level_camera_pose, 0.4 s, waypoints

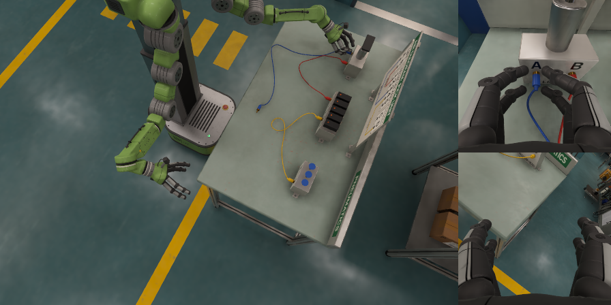R -192 1230 295, 83 53 -16, 10 -43 -90, 126, tips 18 -74 147, 18 74 147, -18 74 147, -18 -74 147. L 610 1290 1009, 75 53 -39, -46 0 -89, 18, tips 18 17 147, 18 -17 147, -18 -21 147, -18 19 147. Base. Camera 1361, -1 95 32, 100 1 0
R452807324583553484510457410126t500500500i500500500m500500500r500500500 L652823502575553461454500411018t500500500i500500500m500500500r500500500 B500500500

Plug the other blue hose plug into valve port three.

R452808324 L650822501575553461454500411019i500499500m500503500 B501500499
